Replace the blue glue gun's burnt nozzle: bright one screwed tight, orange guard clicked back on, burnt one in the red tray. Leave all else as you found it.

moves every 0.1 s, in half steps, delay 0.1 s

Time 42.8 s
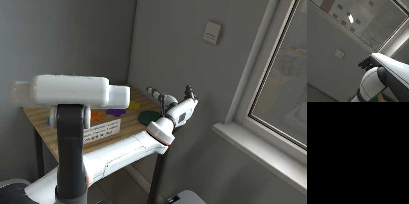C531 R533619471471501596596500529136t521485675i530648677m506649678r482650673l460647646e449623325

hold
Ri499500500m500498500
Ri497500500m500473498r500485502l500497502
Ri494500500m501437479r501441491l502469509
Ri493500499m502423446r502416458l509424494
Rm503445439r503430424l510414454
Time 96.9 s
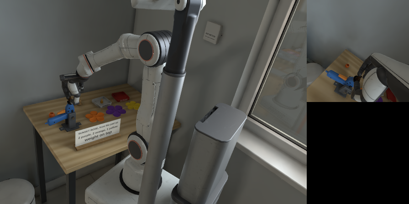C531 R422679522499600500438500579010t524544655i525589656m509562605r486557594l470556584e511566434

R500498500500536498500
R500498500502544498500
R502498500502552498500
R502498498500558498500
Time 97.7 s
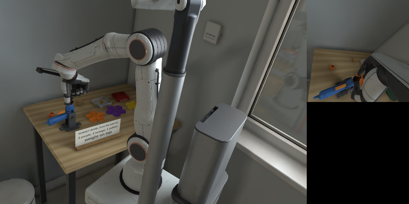C531 R423679521498600500516500599010t524544655i525589656m509562605r486557594l470556584e501568438

R499502496498600498500
R499502494496602497500
R499502494496608497500
R499504496496610497500
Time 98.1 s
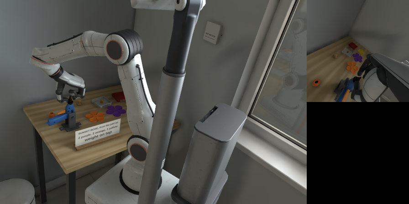C531 R422678521498600501579500561010t524544655i525589656m509562605r486557594l470556584e483575448

R496504497496610499500
R496502497496610501500
R498502498496608501500
R498502498496608501500
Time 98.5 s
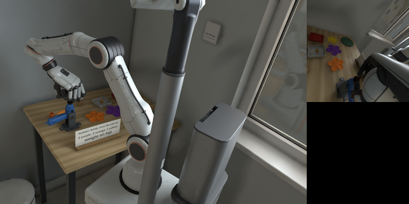C531 R422678521500600502598501481010t524544655i525589656m509562605r486557594l470556584e469587462

R498502498495608503500
R498500500495600503500
R500498500497590504500
R500496498497558504500
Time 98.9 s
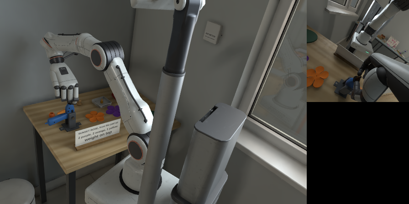C531 R421679521501600501555500417010t524544655i525589656m509562605r486557594l470556584e470594474

hold
R498498498
hold
hold
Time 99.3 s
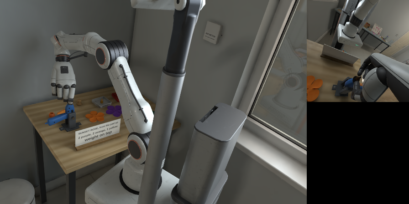C531 R421679521501600500532500405010t524544655i525589656m509562605r486557594l470556584e473593476

hold
R502496500t500505500i500495500
R502496500500498502500
R502498500i500495500
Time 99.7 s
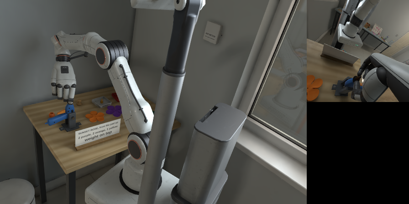C531 R421679521500600500533500405009t524545655i525588657m509562605r486557594l470556584e473593476

R502500500500498500500t500503500i501495500
R502500500500498500500i501495500
R500500498500496500500t500499500i500500499
Rt501503498i501494497m500500498r500500498l500500499
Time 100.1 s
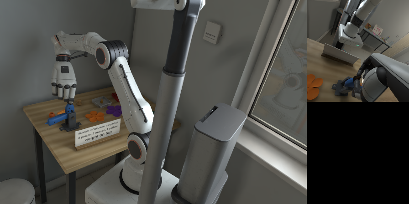C531 R421679521499600500534500406002t524550655i526583658m509562605r486557594l470556584e473593476

R502502500500492500500t502510495i502489494m500499495r500500496l500500496
R502502498500460500500t502515493i503485492r500500496l501501496
R502500498500424500500m500500495r500500496l501501496
R502500498502404500500t502514494i503485493m500500495r500500496l501501496
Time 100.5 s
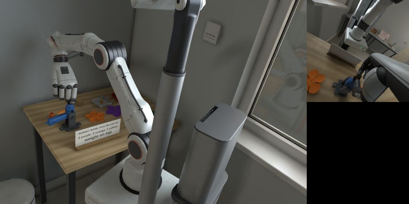C531 R421679521499600500548500412000t525551654i526582656m509561601r486557590l470556581e471593475

R504500499502396500500r500500496
R504500499502392498500m500500496r500501496l500501497
R506500501503390496500i501484492m500500496r500501496l500501497
R506500503502392498500
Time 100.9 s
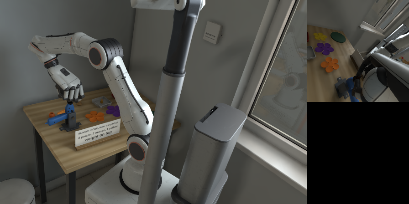C531 R421679520498600500595502470000t525551654i528582656m509561596r486557586l470557577e469589465

R506500503500390498500m500501496r500501496l500501497
R506500501502392498500
R506500503502394500500
R504502503502396500500i503485492m500502498r499502498l500501499
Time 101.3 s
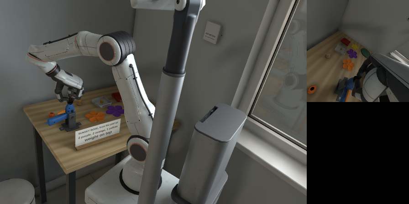C531 R422679520499600500580501560000t524550654i526581656m509562591r486559581l469559573e479577451

R504502503502402500500
R503502505500402500500
R501502504500404502500
R502502502500412502500
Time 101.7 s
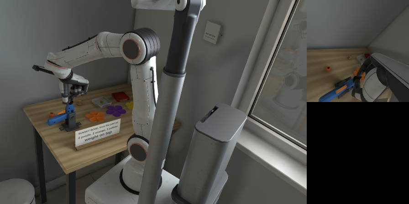C531 R423679521500600499515501599002t525550654i526581656m509564589r486560580l469560572e498568440

R502502502500428502500
R502504502500440502500
R502504500500448502500
R502504500500458502500
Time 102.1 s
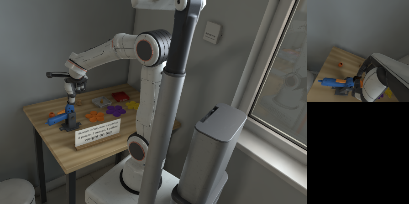C531 R422679522501600500462501592001t525550654i526581656m509564589r486560580l469560572e509566435

R502504500500466502500
R502504500500468502500
R502504500498470502500
R502504500498474502500
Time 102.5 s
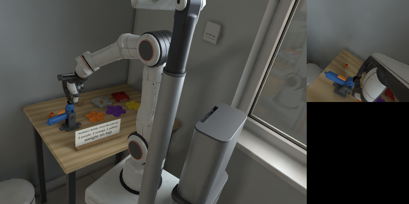C531 R422679522500600501438499578001t525550654i526581656m509564589r486560580l469560572e511566434

R500504500498474502500
R500504500498472502500
R500504500498468502500
R500504498498466502500
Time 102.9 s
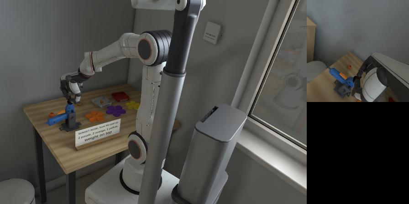C531 R422679522500600501422500563001t525550654i526581656m509564589r486560580l469560572e511566435

R500504498498464502500
R500504500498460502500
R498502500498452502500
R498502500498446502500
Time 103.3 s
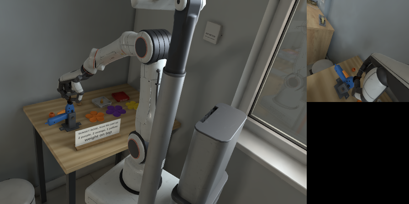C531 R422679522500600501407500537001t525550654i526581656m509564589r486560580l469560572e509567439

R498502500498440502500
R498502498496430501500
R498502498496420501500
R498502498496408501500
